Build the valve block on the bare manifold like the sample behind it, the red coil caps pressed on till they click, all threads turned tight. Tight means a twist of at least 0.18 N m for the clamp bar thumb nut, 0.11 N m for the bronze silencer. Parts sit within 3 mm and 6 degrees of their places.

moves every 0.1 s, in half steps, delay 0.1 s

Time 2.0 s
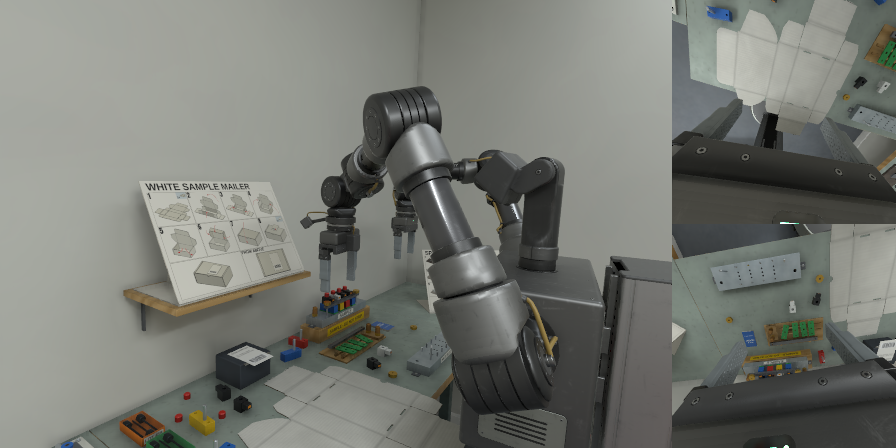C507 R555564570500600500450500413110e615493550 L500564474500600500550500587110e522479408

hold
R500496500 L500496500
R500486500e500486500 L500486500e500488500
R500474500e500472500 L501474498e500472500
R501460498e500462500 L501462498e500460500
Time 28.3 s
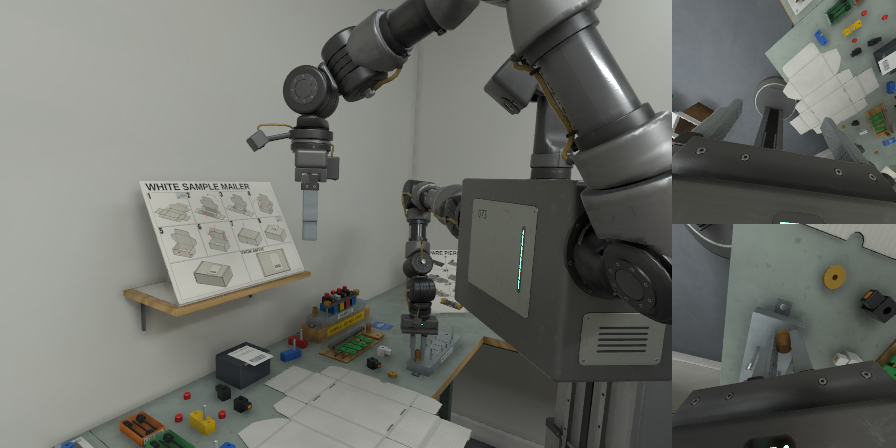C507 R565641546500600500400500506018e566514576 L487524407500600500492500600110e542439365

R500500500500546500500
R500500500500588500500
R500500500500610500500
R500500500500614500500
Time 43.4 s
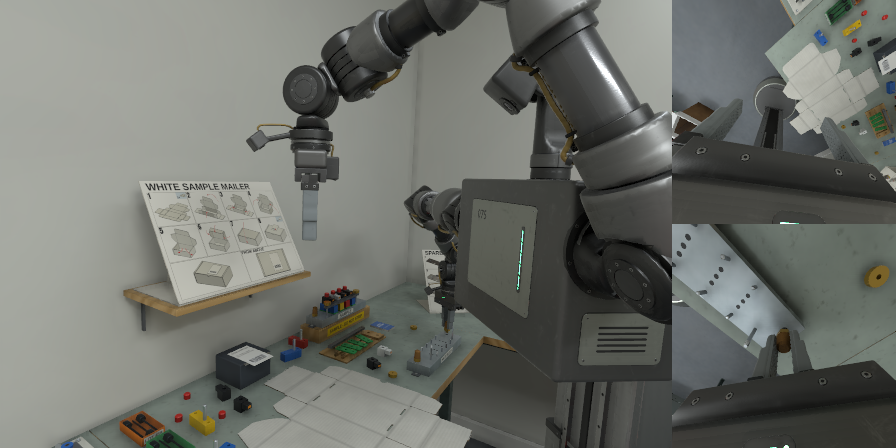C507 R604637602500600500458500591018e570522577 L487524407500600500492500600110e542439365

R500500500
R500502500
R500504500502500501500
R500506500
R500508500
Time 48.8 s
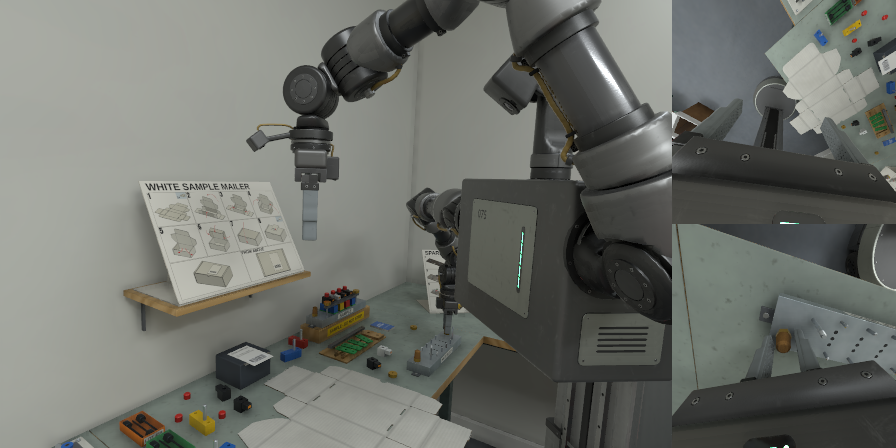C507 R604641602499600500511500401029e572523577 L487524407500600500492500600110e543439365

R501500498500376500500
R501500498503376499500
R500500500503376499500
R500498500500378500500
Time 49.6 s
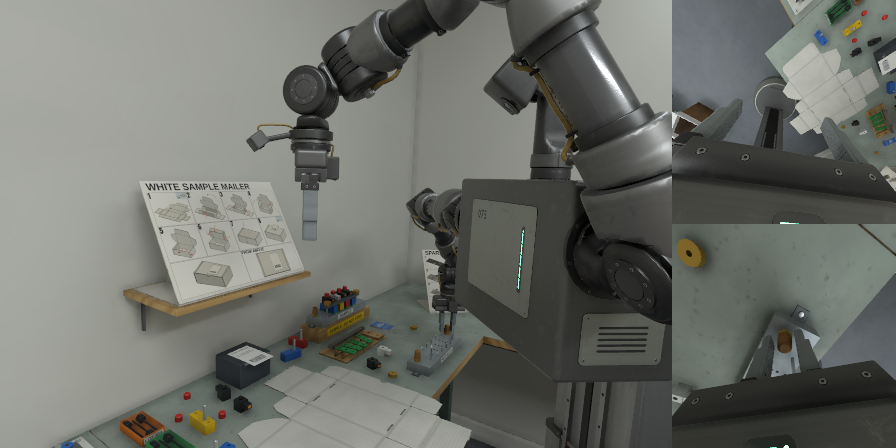C507 R604641602500600500595500532029e572523577 L487524407500600500492500600110e542439365

R501498498500376500500
R500498500500376500500
R500500500500376500500
R500500500500378500500
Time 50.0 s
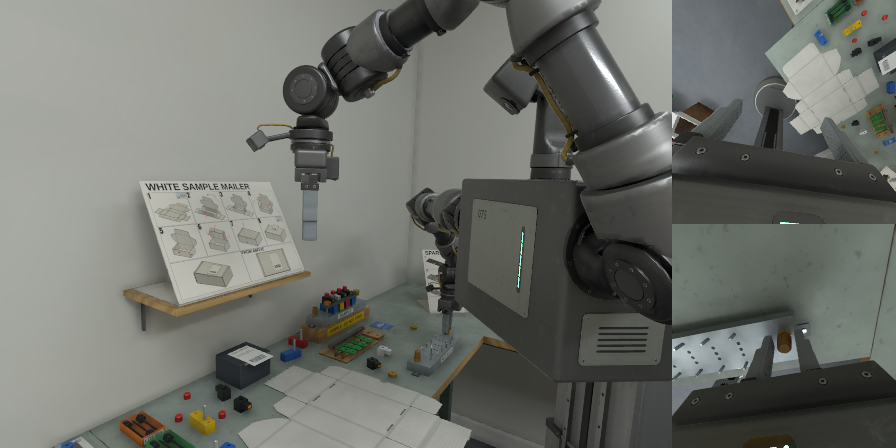C507 R604641602499600500535500594029e572524577 L487524407500600500492500600110e542439365

R500500500500378500500
R500500500500376500500
R501500498502376501500
R501498498502378501500
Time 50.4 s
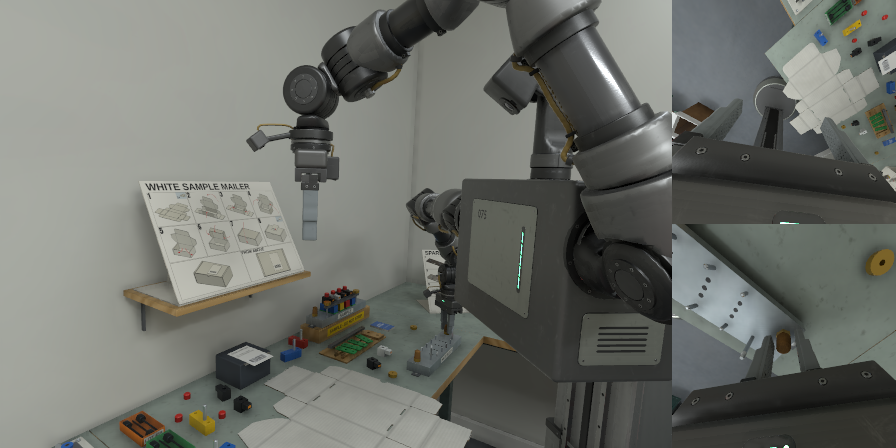C507 R604641602499600500450499586029e572524577 L487524407500600500492500600110e542439365

R501500498501376498500
R500500500501378498500
R500500500500384500483
R500498500500426500500
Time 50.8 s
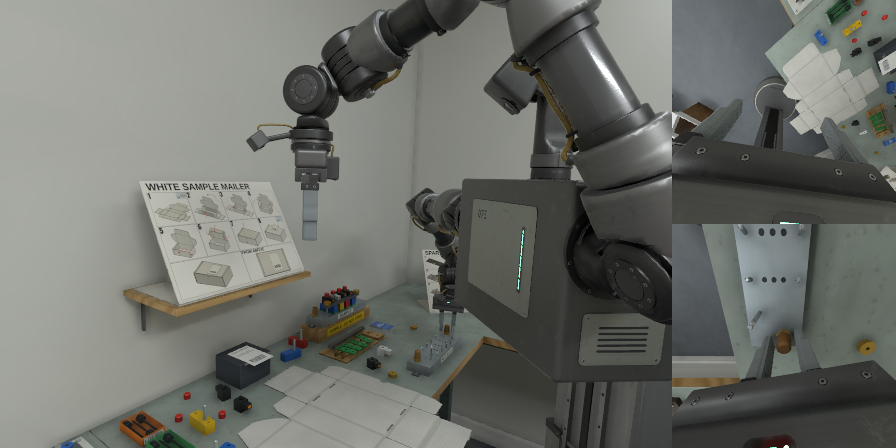C507 R604641602500600500401500517024e572524577 L487524407500600500492500600110e542439365

hold
R500498500500496500500
R500498500500506500500
R500498500500546500500
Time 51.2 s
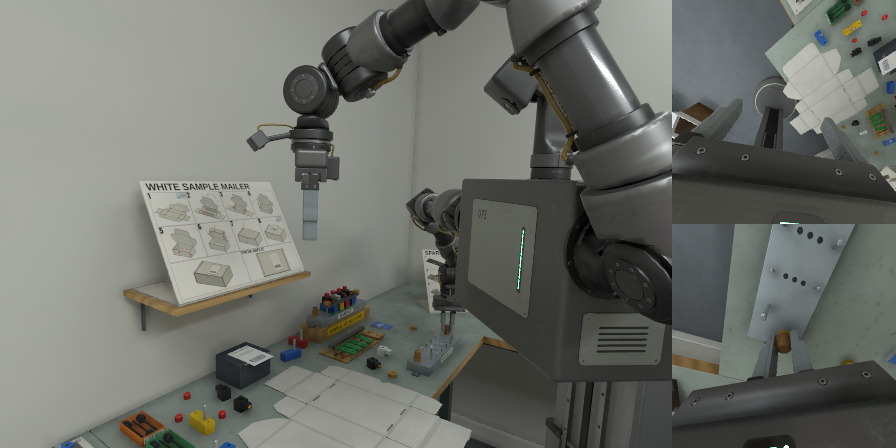C507 R604641602499600500400499506018e572524577 L487524407500600500492500600110e542439365

R500500500500588500500
R500500500500610500500
R500500500500614500500
R500500500500614500500
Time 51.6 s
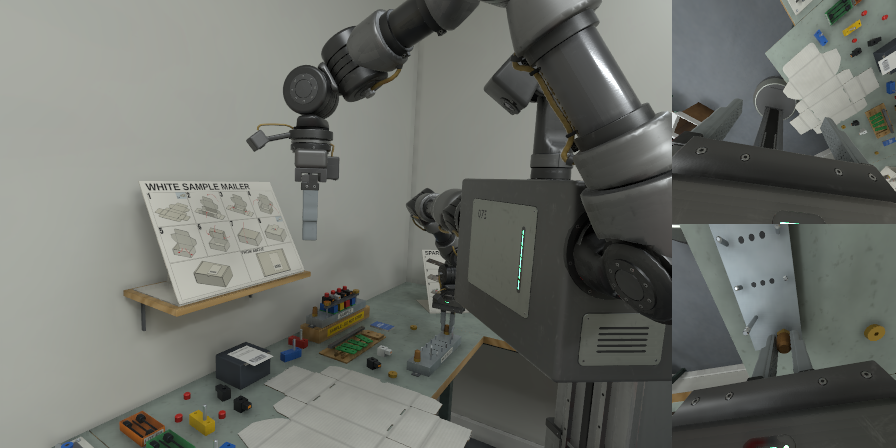C507 R604641602500600500428499570018e572524577 L487524407500600500492500600110e543439365

R500500500500614500500
R500500500499614502500
R500500500499614502500
R500500500500616500500
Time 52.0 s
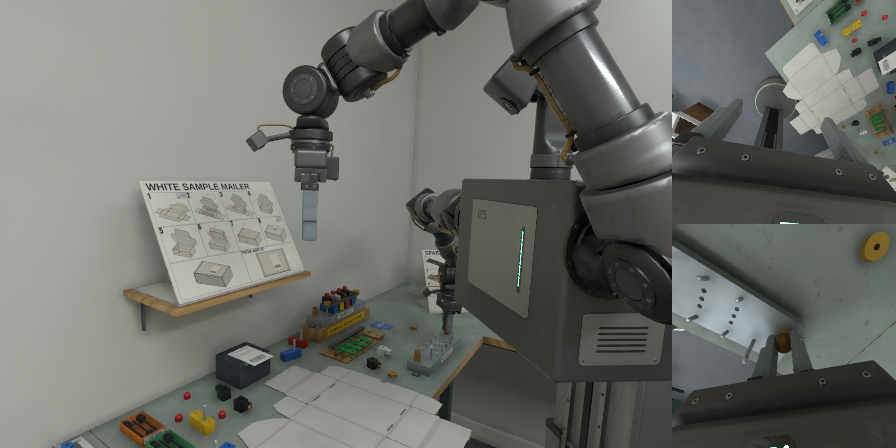C507 R604641602499600500502500600018e572524577 L487524407500600500492500600110e542439365

R500500500500616500500
R500500500499614502500
R500500500499614502500
R498500499497614501500
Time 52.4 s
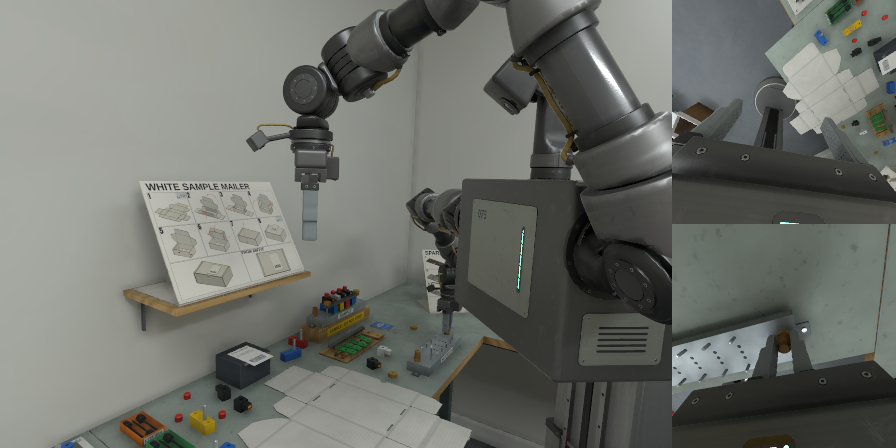C507 R604641602500600501576500565018e572524577 L487524407500600500492500600110e542439365

R498500499497614501500
R498500499499614502500
R498500499499616502500
R498500499499614502500
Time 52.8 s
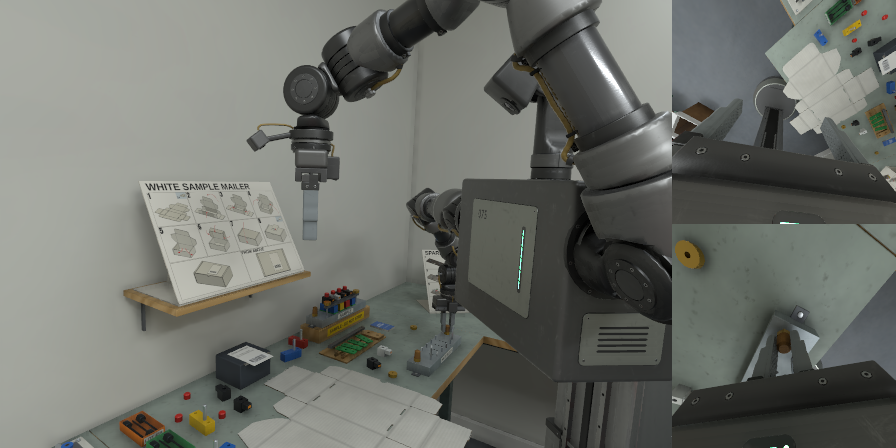C507 R604641602500600500599500488018e572523577 L487524407500600500492500600110e542439365

R498500499499614502500
R498500499499614502500
R498500499499616502500
R498500499499616502500
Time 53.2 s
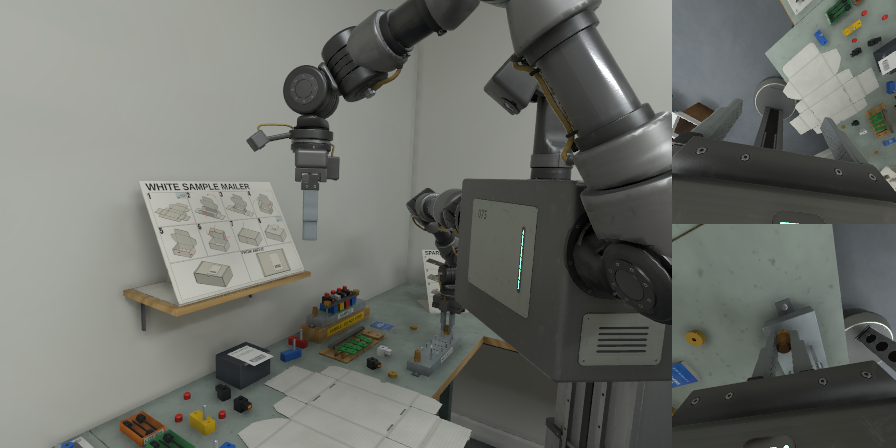C507 R604641602500600500559500419018e572524577 L487524407500600500492500600110e542439365

R498500499500614500500
R498500499500614500500
R498500499499616502500
R498500499499614502500
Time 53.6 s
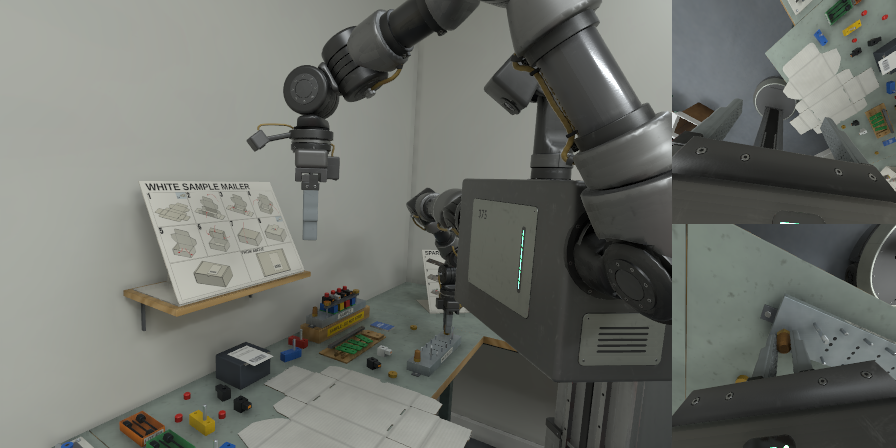C507 R604641602500600500480500402018e572523577 L487524407500600500492500600110e542439365

R498500499499614502500
R498500499499614502500
R498500499499608502500
R498500499500570500500
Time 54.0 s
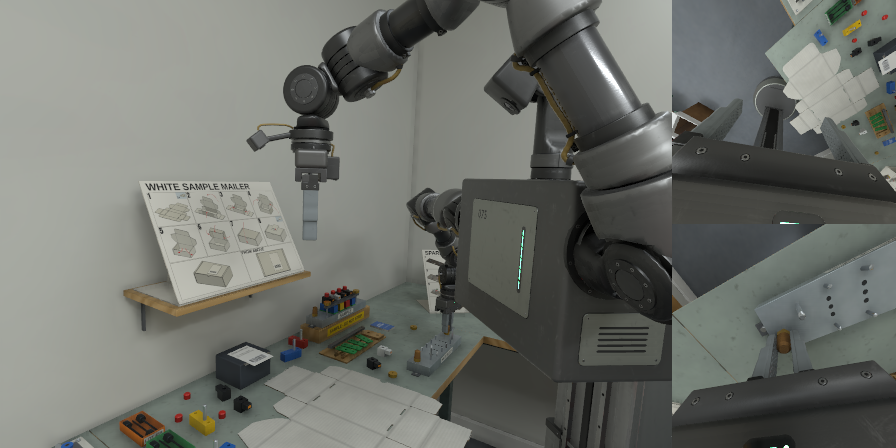C507 R604641602500600500415500447018e572523577 L487524407500600500492500600110e542439365

hold
R498500499499504502500
hold
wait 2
R498500499500452500511
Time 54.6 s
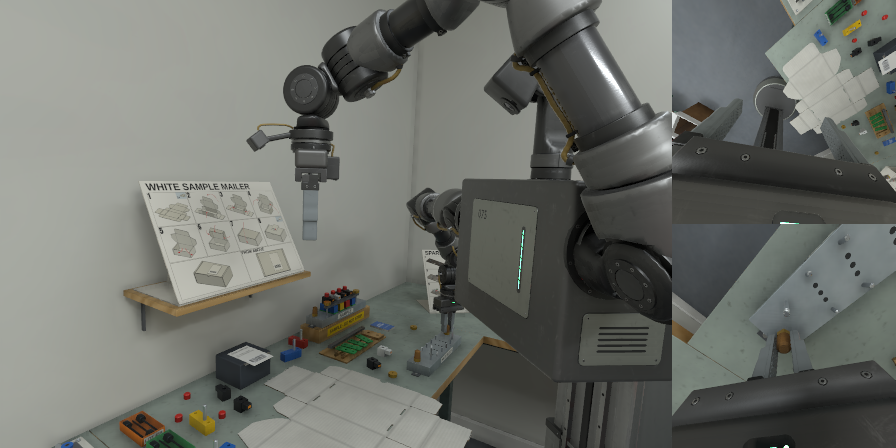C507 R604641602500600500410500457018e572523577 L487524407500600500492500600110e542439365

R498500499500406500500
R498500499500386500500
R502500501500386500500
R502500501500384500500
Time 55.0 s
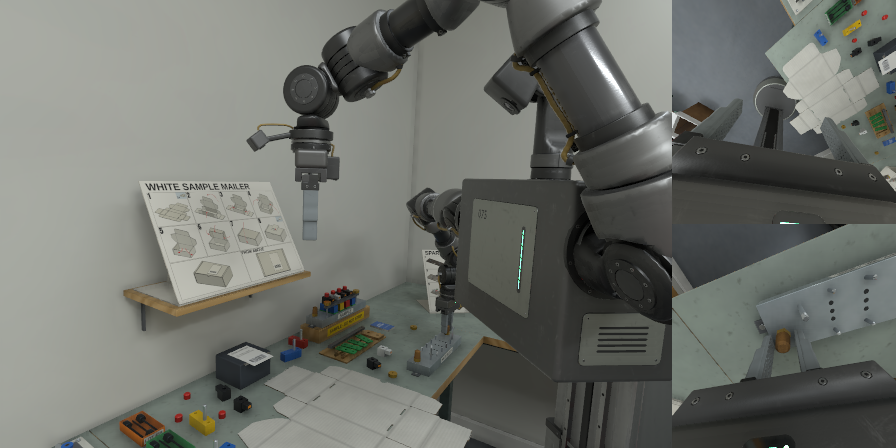C507 R604641602500600500452500412029e572524577 L487524407500600500492500600110e543439365

R503500499500384500500
R501498498502386501500
R501498498502386501500
R500500500501386498500
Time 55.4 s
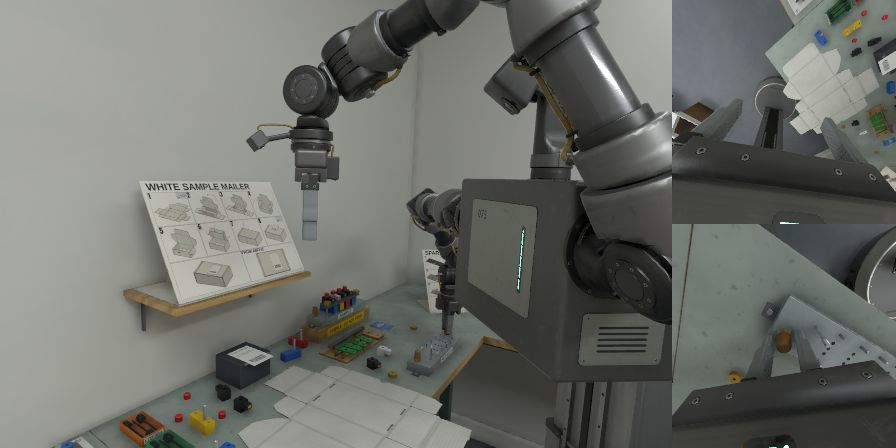C507 R604641602499600500532501405029e572524577 L487524407500600500492500600110e543439365

R500500500501386498500
R500498500500386500500
R500498500500386500500
R500500500500384500500
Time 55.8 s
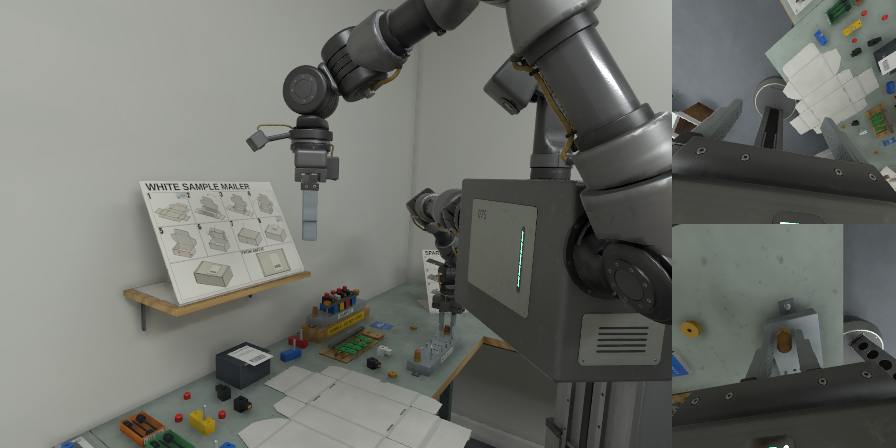C507 R604641602500600500591500460029e572524577 L487524407500600500492500600110e542439365

R500500500502384501500
R501500498502386501500
R501500498500386500500
R500500500501386498500
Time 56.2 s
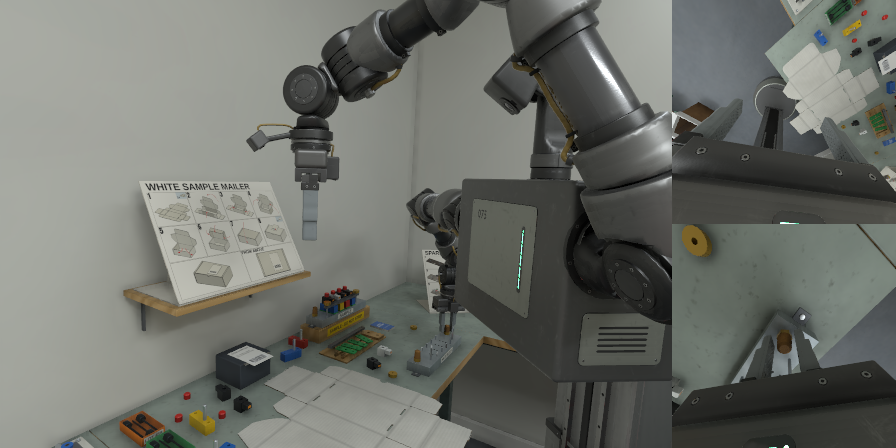C507 R604641602499600500592500540029e572524577 L487524407500600500492500600110e542439365

R500500500500386500500
R500498500500386500500
R501498498500384500500
R500500500502386501500
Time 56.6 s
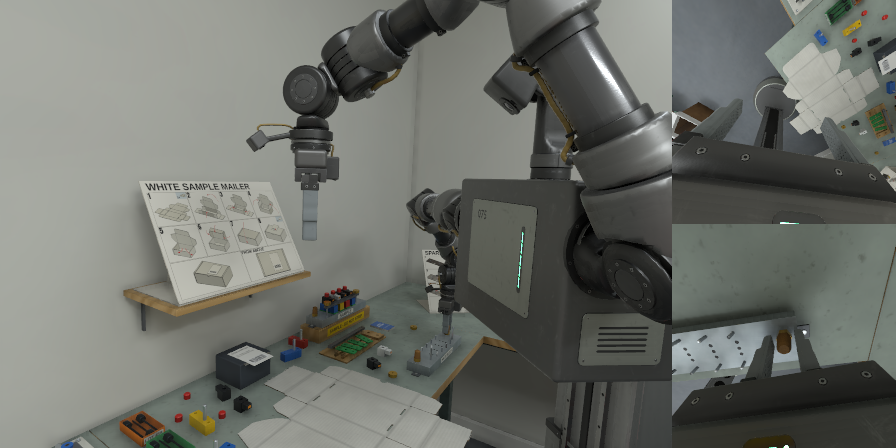C507 R604641602500600500532500595029e572524577 L487524407500600500492500600110e542439365

R500500500502386501500
R500500500500386500500
R501500498501384498500
R501500498501384498500
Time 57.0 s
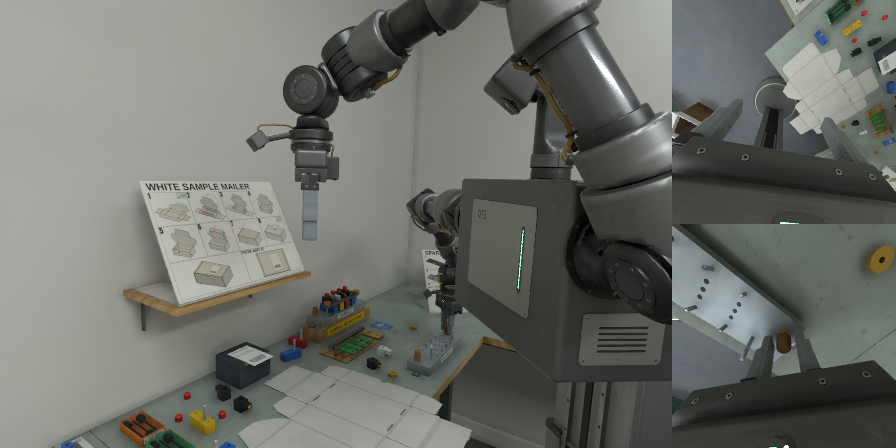C507 R604641602499600500452500588029e572524577 L487524407500600500492500600110e542439365

R498498499500384500500
R500498500500386500500
R500500500500394500483
R501500498500432500500
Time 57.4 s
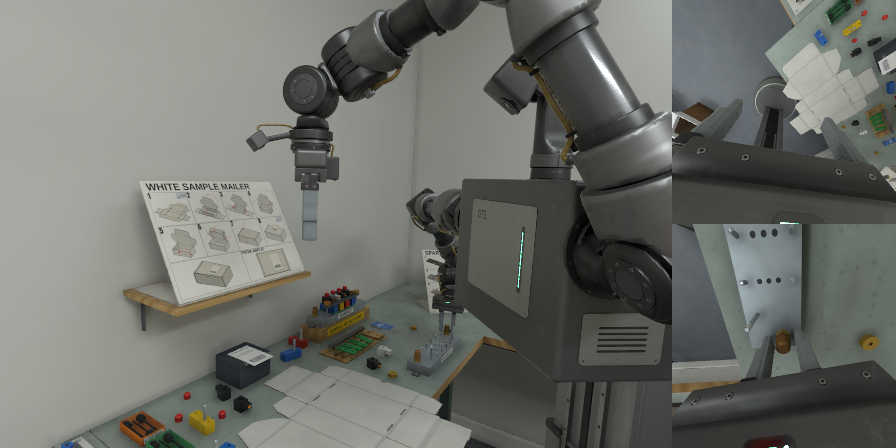C507 R604641602500600500403500524029e572524577 L487524407500600500492500600110e542439365

R500500500500474500500
hold
hold
hold
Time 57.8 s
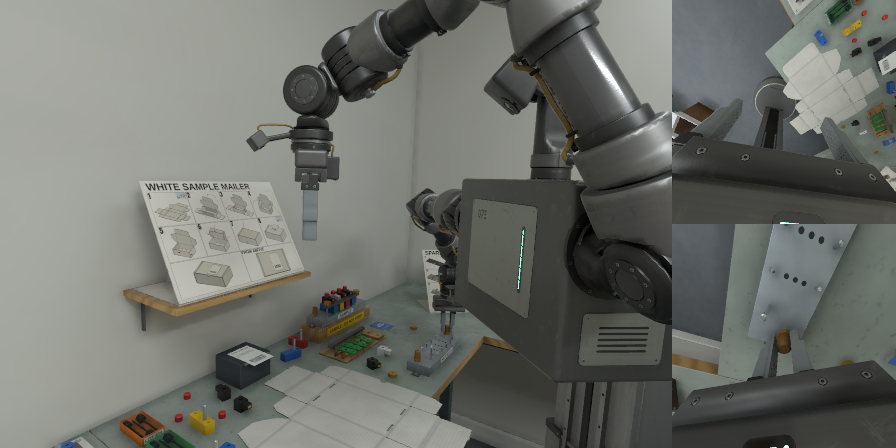C507 R604641602500600500400500504018e572524577 L487524407500600500492500600110e542439365

R500500500500508500500
R500500500500546500500
R500500500500588500500
R500500500500608500500
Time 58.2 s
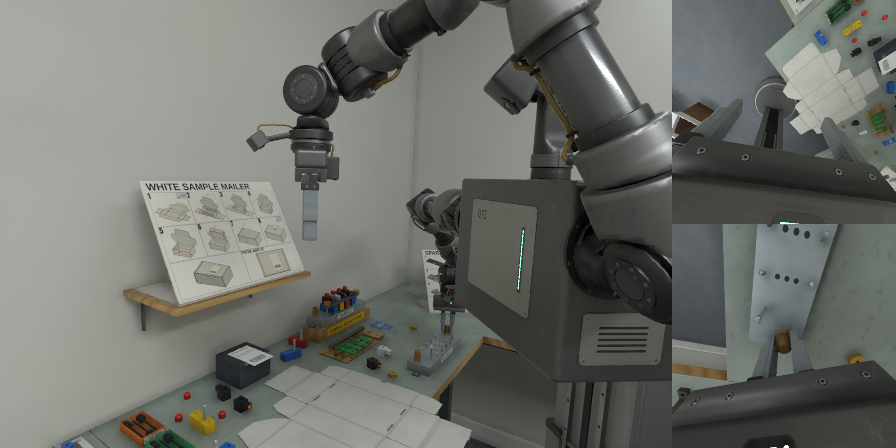C507 R604641602500600500406500535018e572524577 L487524407500600500492500600110e542439365

R500500500500614500500
R500500500500614500500
R500500500499614502500
R500500500499614502500
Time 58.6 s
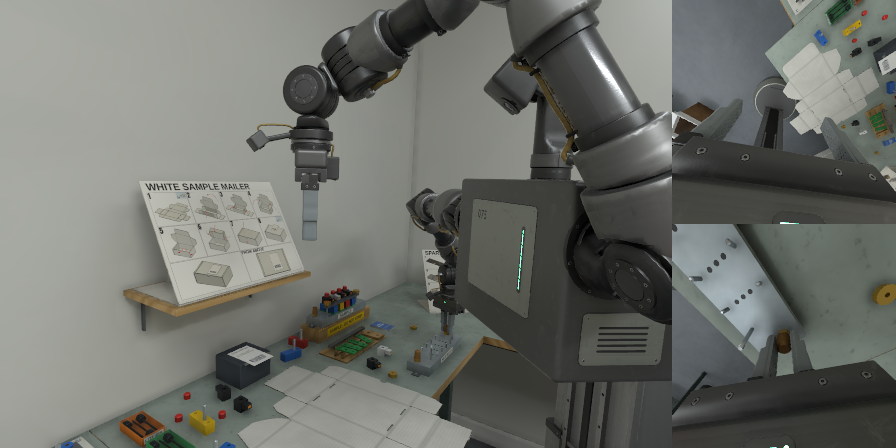C507 R604641602500600500462500592018e572524577 L487524407500600500492500600110e543439365

R500500500500614500500
R500500500500614500500
R500500500500616500500
R500500500500614500500
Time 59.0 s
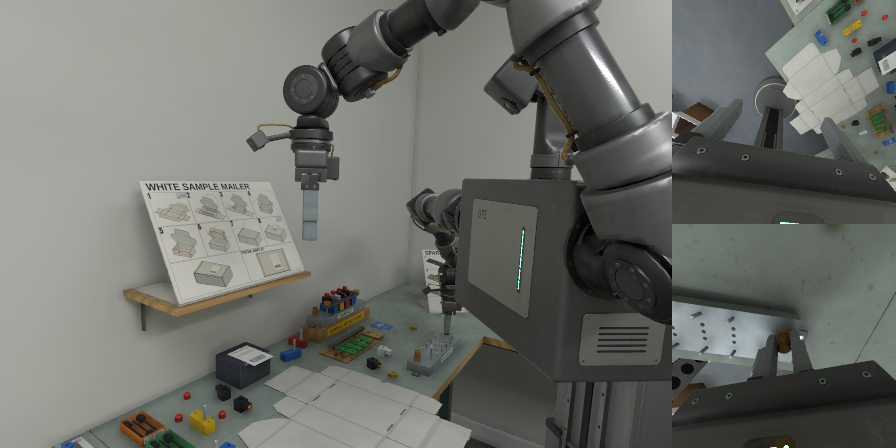C507 R604641602500600501542500591018e572524577 L487524407500600500492500600110e543439365

R500500500499616502500
R498500499499616502500
R498500499499614502500
R498500499499614502500
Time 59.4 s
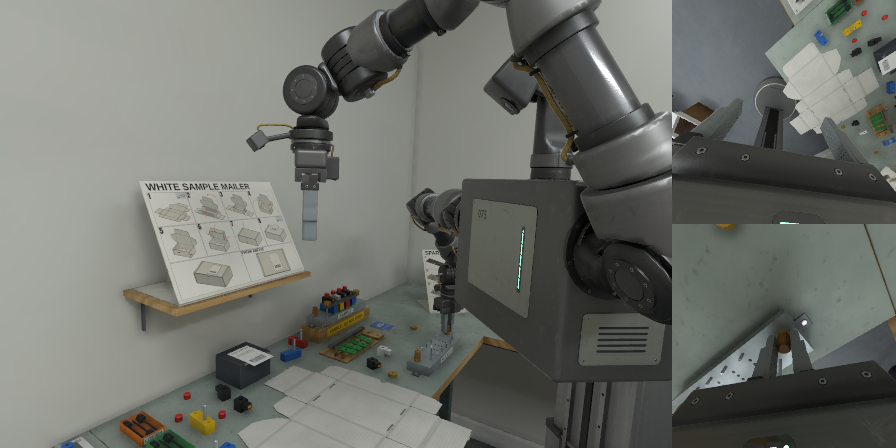C507 R604641602500600501595500530018e572524577 L487524407500600500492500600110e542439365

R498500499499614502500
R498500499499614502500
R498500499499614502500
R498500499499614502500
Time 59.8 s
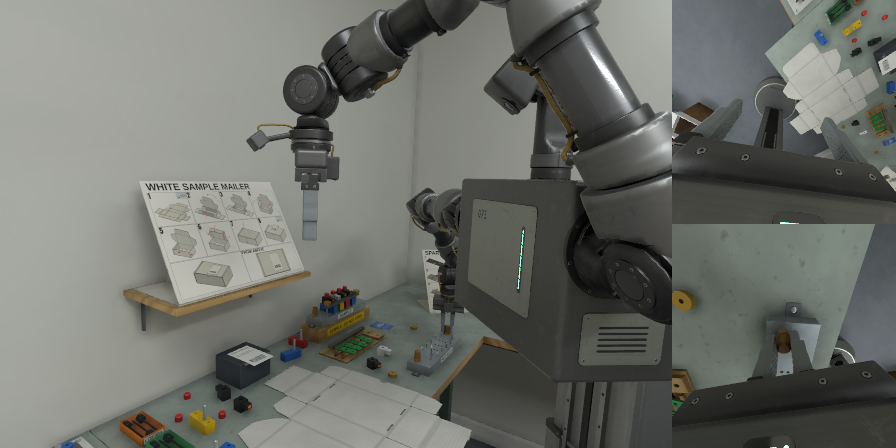C507 R604641602500600501587500450018e572524577 L487524407500600500492500600110e542439365

R498500499499614502500
R498500499499614502500
R498500499499616502500
R498500499499614502500
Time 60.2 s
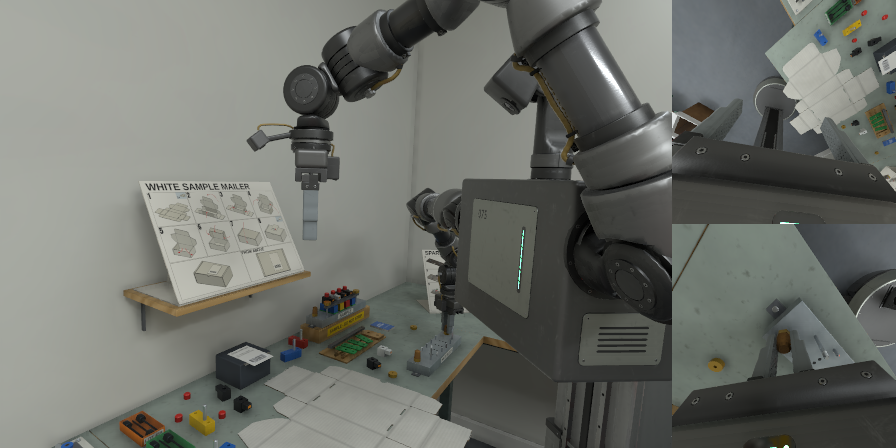C507 R604641602500600500522500403018e572524577 L487524407500600500492500600110e542439365

R498500499499616502500
R498500499499614502500
R498500499500614500500
R498500499500614500500
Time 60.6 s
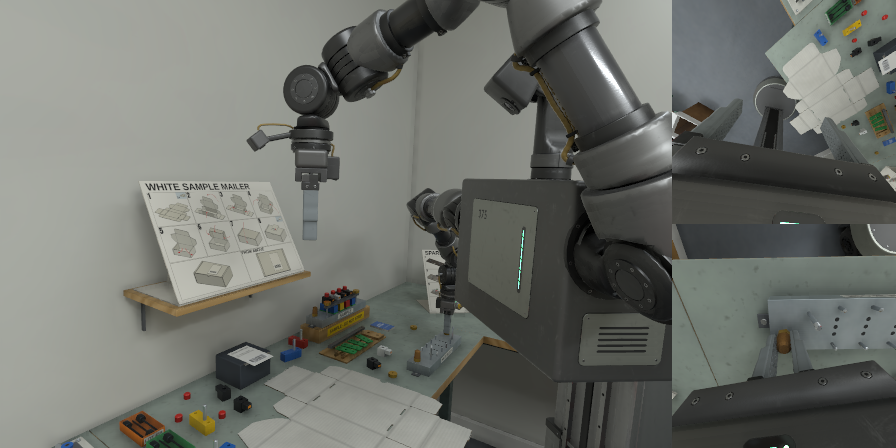C507 R604641602500600500443500418018e572524577 L487524407500600500492500600110e542439365

R498500499499606502500
R498500499499570502500
hold
hold
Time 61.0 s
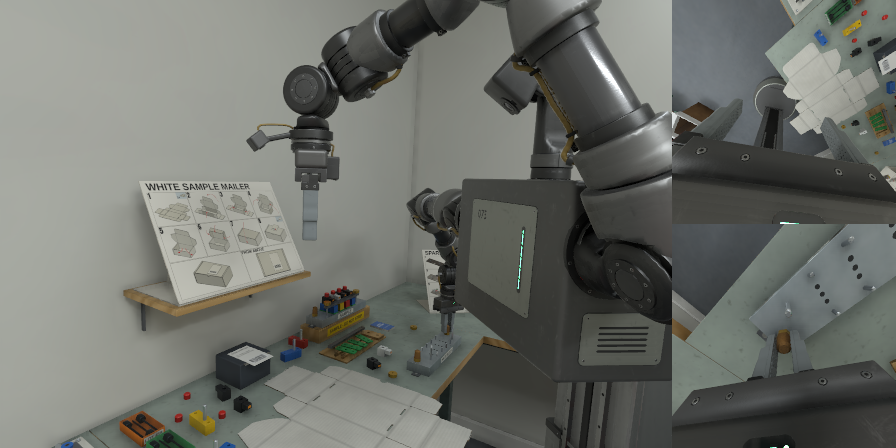C507 R604641602500600500410500456018e572524577 L487524407500600500492500600110e542439365

hold
R498500499500454500511
R498500499500408500500
R498500499500388500500
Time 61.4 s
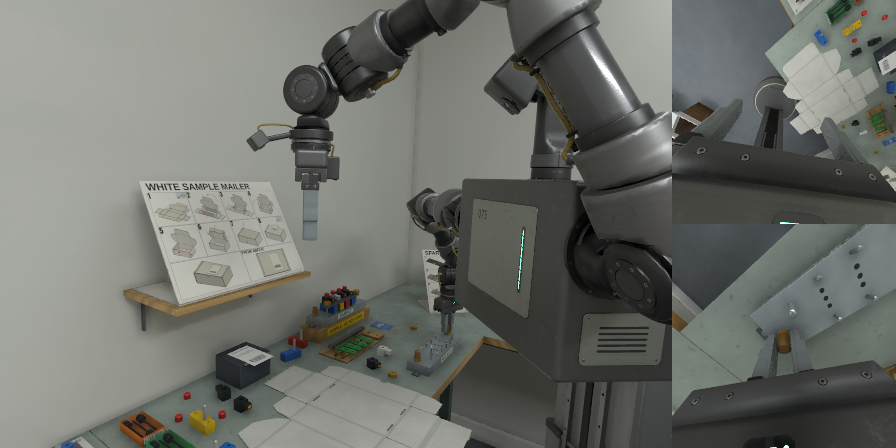C507 R604641602500600500428500431025e572524577 L487524407500600500492500600110e543439365

R502500501502384501500
R502500501502384501500
R503500499500386500500
R501500498500386500500
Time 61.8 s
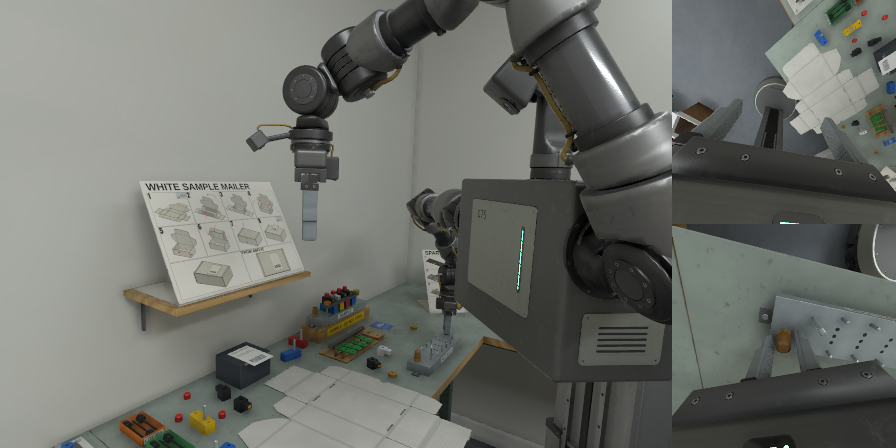C507 R604641602499600500502500400029e572524577 L487524407500600500492500600110e542439365

R500500500501384498500
R500498500501384498500
R500498500500386500500
R501500498500386500500
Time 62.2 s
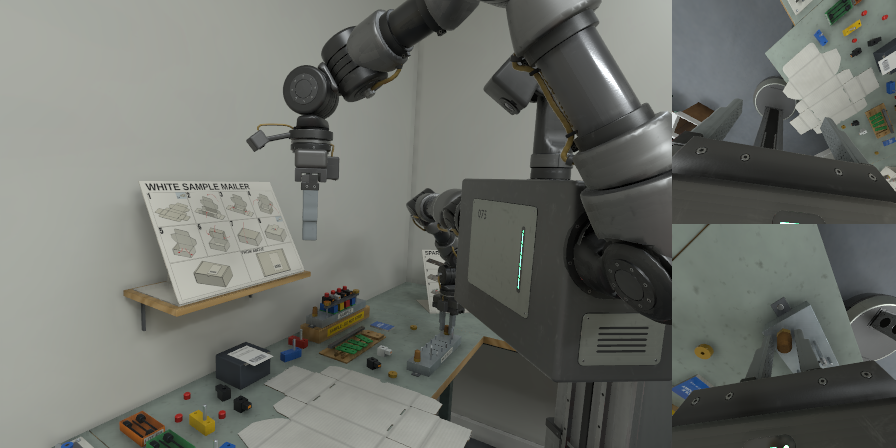C507 R604641602500600500576500435029e572524577 L487524407500600500492500600110e543439365

R501500498502386501500
R500500500502386501500
R500498500500386500500
R500500500501386498500
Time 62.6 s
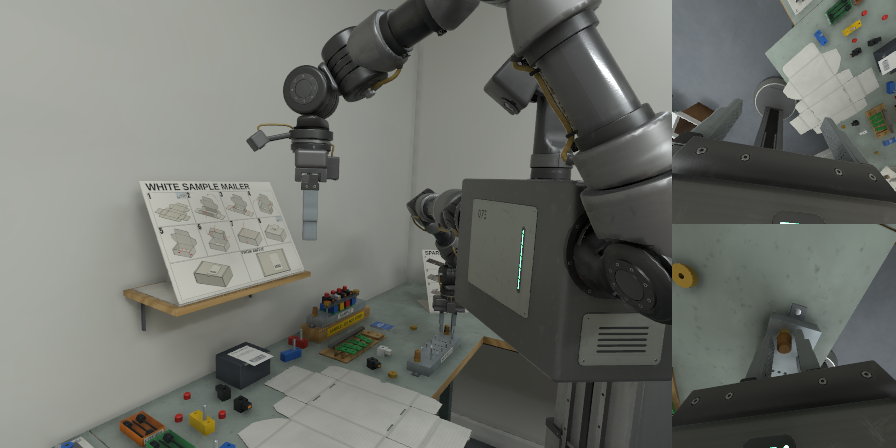C507 R604641602499600500599501512029e572524577 L487524407500600500492500600110e542439365

R500500500500386500500
R500500500500384500500
R501498498502386501500
R501498498502384501500
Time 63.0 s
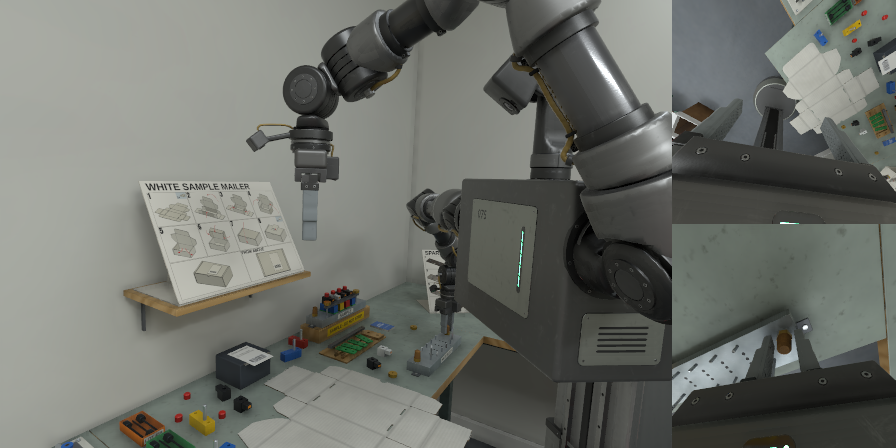C507 R604641602499600500558500581029e572524577 L487524407500600500492500600110e542439365

R500500500500394500483
R500500500500432500500
R500500500500472500500
hold
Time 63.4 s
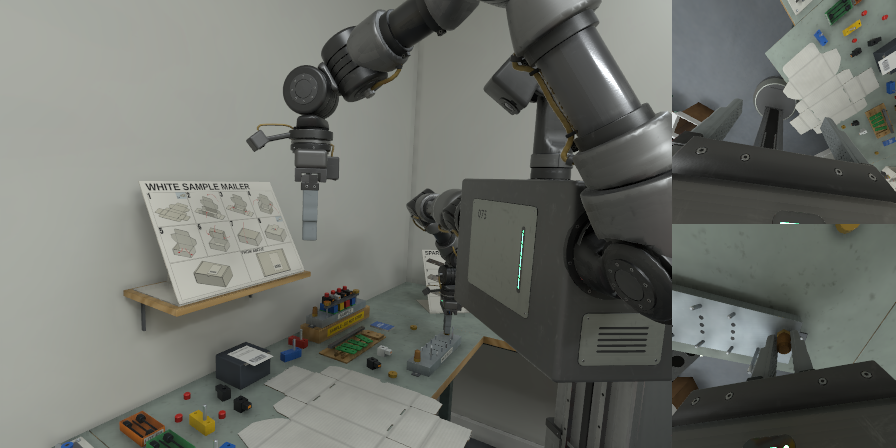C507 R604641602499600500511500599018e572524577 L487524407500600500492500600110e542439365

R500500500500508500500
R500500500500550500500
R500500500500594500500
R500500500500618500500
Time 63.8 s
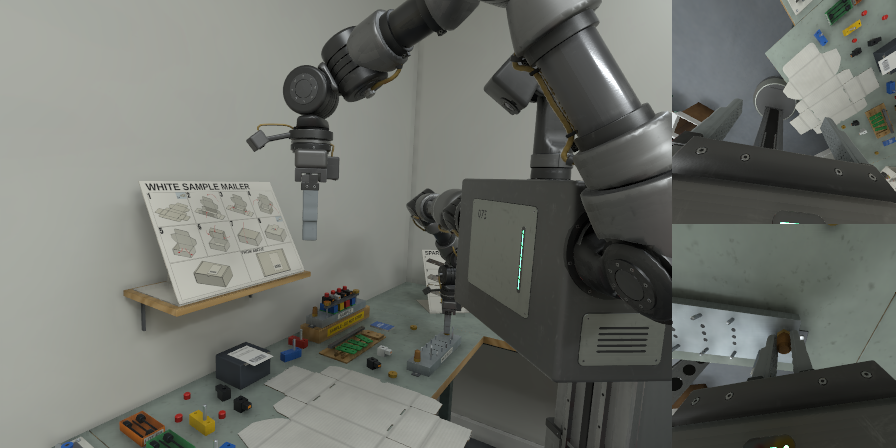C507 R604641602499600500543500590018e572524577 L487524407500600500492500600110e542439365

R501500498500620500500
R501500498500622500500
R501500498497622501500
R499500497497622501500
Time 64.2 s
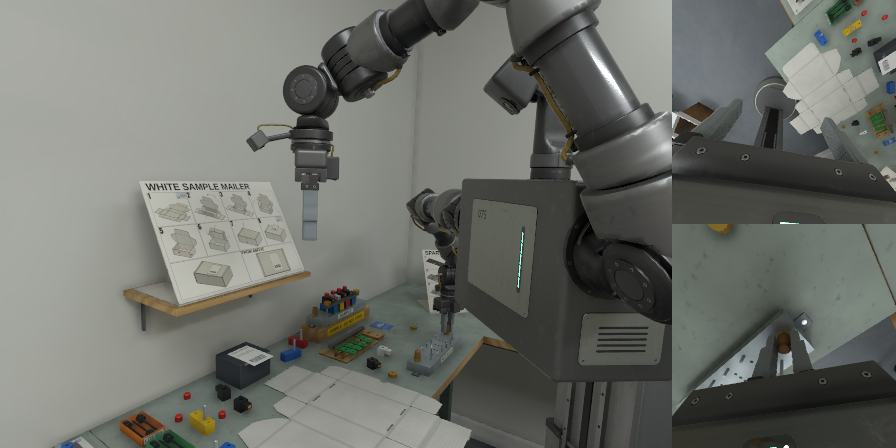C507 R604641602500600501597500525018e572524577 L487524407500600500492500600110e542439365

R499500497499622502500
R499500497500622500500
R499500497499622502500
R499500497499622502500
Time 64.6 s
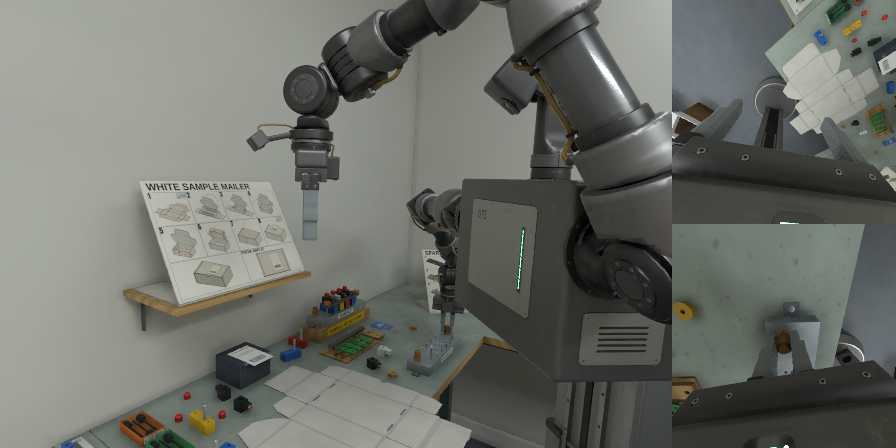C507 R604641602500600501580501441018e572524577 L487524407500600500492500600110e542439365

R498500499499616502500
R498500499499594502500
R498500499499570502500
R498500499500538500500
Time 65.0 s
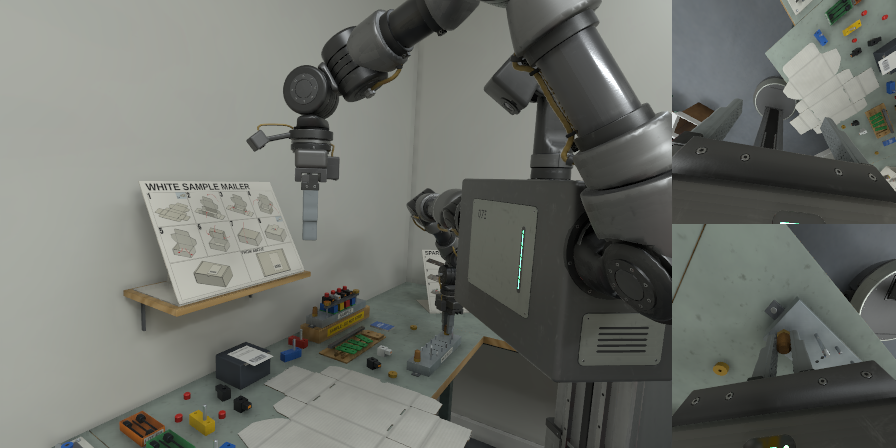C507 R604641602500600501524501403018e572524577 L487524407500600500492500600110e542439365

hold
hold
R498500499499500502500
hold
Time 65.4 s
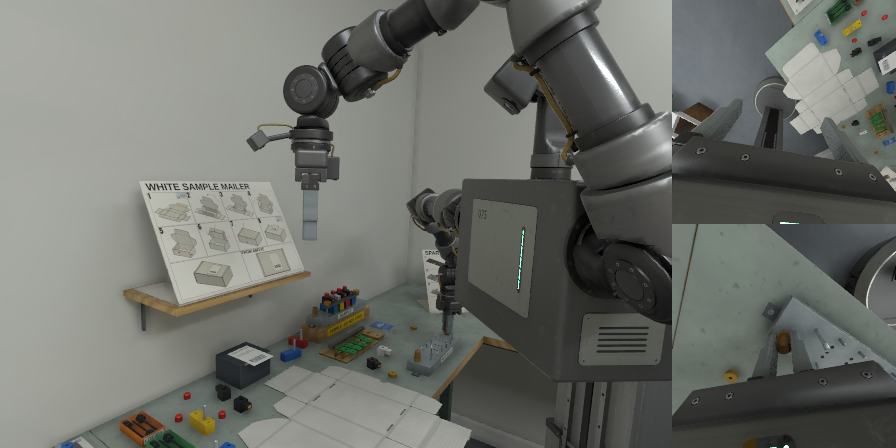C507 R604641602500600501518501402018e572524577 L487524407500600500492500600110e542439365

hold
hold
R498500499500522500500
R498500499500542500500
R498500499499554502500
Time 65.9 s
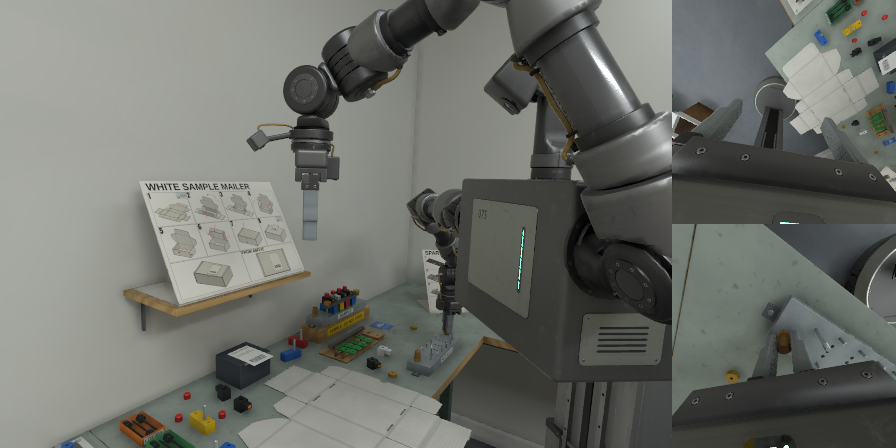C507 R604641602500600501509501400018e572524577 L487524407500600500492500600110e542439365

R498500499499554502500
R498500499500536500500
hold
hold
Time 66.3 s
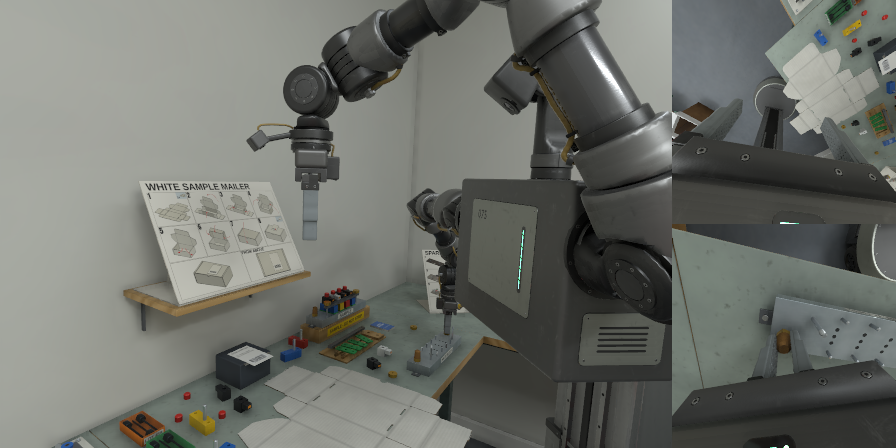C507 R604641602500600500479500402018e572524577 L487524407500600500492500600110e543439365

hold
R498500499500522500500
R498500499500544500500
R500500500499556502500
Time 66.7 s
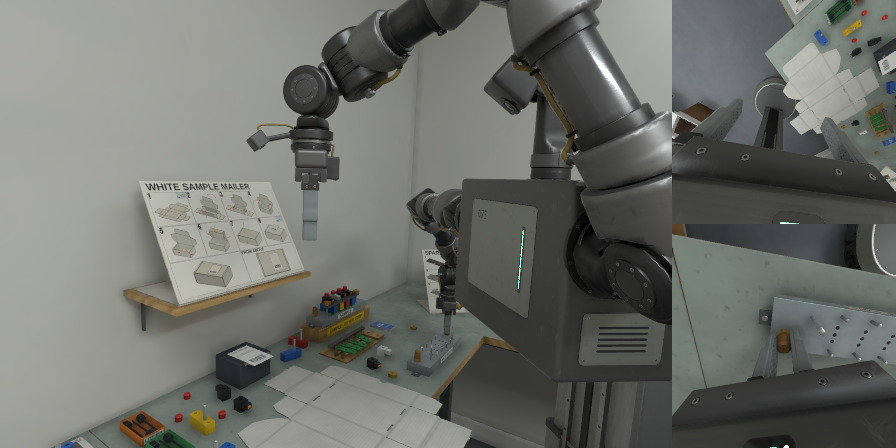C507 R604641602500600500469500405018e572524577 L487524407500600500492500600110e542439365

R500500500499554502500
R501500498500536500500
hold
hold
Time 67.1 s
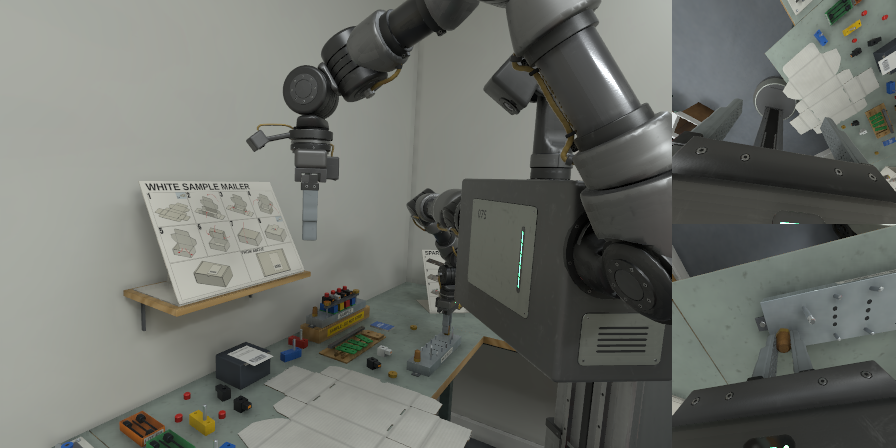C507 R604641602500600501443500418018e572524577 L487524407500600500492500600110e543439365

R501500498500502500510
R501500498500502500509
hold
hold
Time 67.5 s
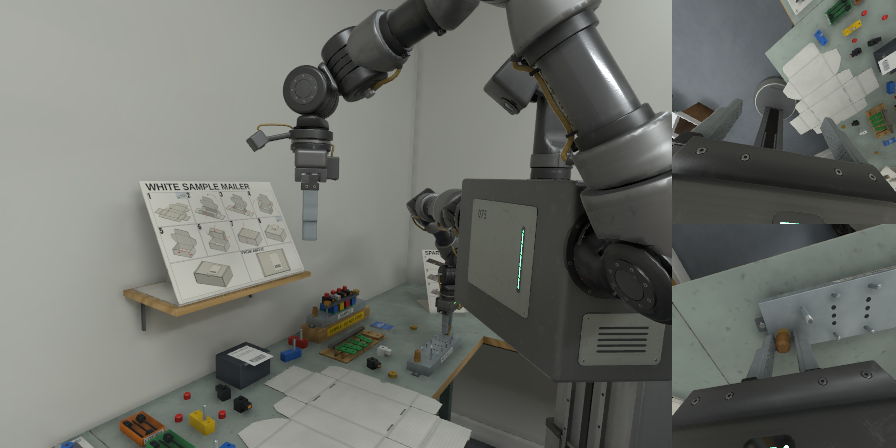C507 R604641602500600501442500419027e572524577 L487524407500600500492500600110e543439365

R500498500
R500478500
R500458500
R492448499
